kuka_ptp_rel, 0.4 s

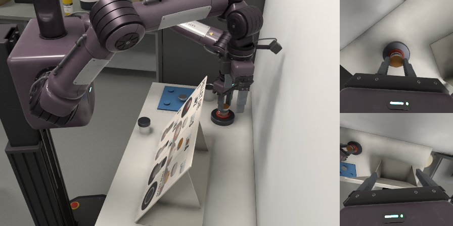R joints 145 15 -142 71 -84 59 123, 550 -219 323, 0 0 -100, 0 -100 0, 110. L joints 105 2 -124 50 -72 32 86, 626 81 69, 0 0 -100, -80 -61 0, 38. Torso joints 700. Base. Camera 289 -942 830, 9 79 -60, 99 -11 0

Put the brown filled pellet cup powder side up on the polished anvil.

L: PTP_REL {A1 -0.91, A2 0.13, A3 -0.06, A4 -0.16, A5 0.64, A6 -0.62, A7 0.06}
L: GRIP(34.4)
